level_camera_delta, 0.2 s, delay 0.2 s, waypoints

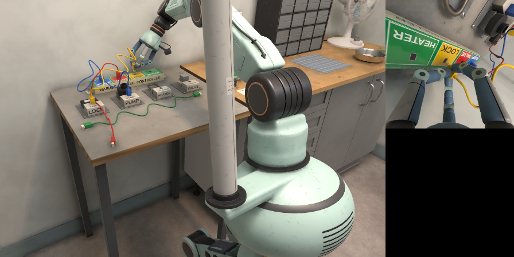R -220 439 1224, -53 78 -33, -65 -62 -44, 7, tips 0 -5 143, 14 5 146, -14 5 146. Base. Camera 1317, 1 52 86, 100 -3 0

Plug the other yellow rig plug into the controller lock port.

R501511496500498497493t500504498i478495489m522496489 B500500500
